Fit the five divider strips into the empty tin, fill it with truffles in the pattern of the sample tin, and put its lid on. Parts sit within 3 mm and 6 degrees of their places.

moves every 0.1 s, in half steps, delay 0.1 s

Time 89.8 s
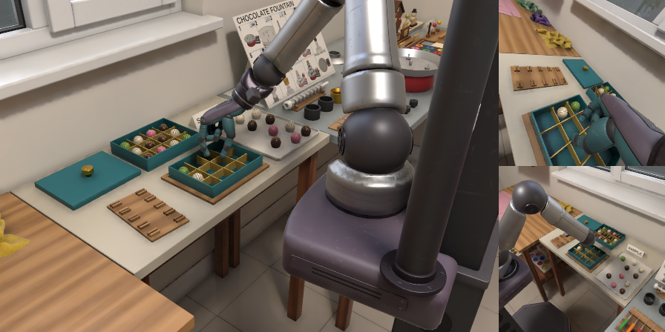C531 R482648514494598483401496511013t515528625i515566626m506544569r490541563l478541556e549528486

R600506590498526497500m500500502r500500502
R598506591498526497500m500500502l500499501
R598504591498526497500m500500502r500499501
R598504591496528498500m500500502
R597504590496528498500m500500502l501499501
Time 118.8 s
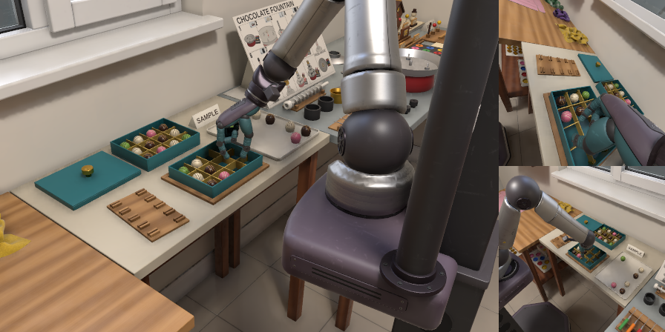C531 R493648513505599489400504497013t515527625i515567626m506544570r490540564l479539557e549525482

R595504596512526506500m500500502r500500502
R596506598514526505500m500500502l500500501
R595504596514526505500m500500502l500500501
R595504596512526503500m500500502l500500501
R595504596512526503500m500500502
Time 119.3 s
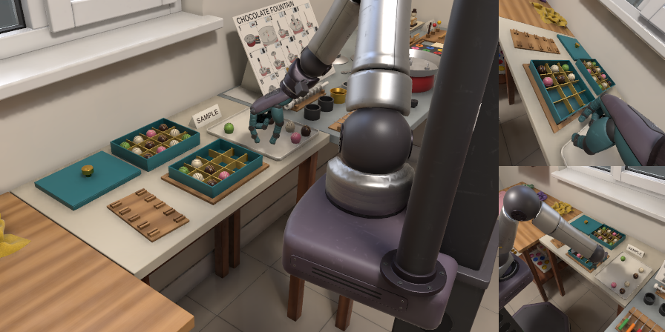C531 R513649534500600497401500515013t515527625i515566626m506544573r490540566l479539559e559527484

R594504595512526503500
R590506590512526503500
R575504576511522504500
R558502557510516503500
R535500534
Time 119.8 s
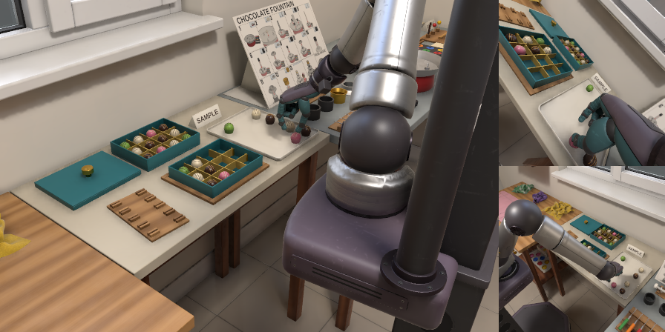C531 R530650553497600505405496532013t515527625i515566626m506544574r490540566l479539559e569533488

hold
hold
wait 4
R498498497
hold
hold
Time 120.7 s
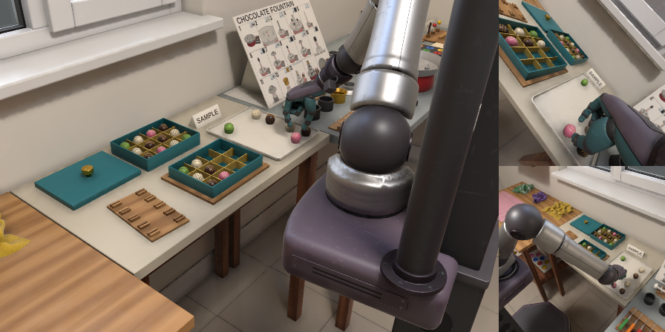C531 R534650556497600507406495534013t515527625i515566626m506544574r490540566l479539559e572534488

hold
hold
R499514498t500498500i500502500
R499528498
R499538498
R502538499
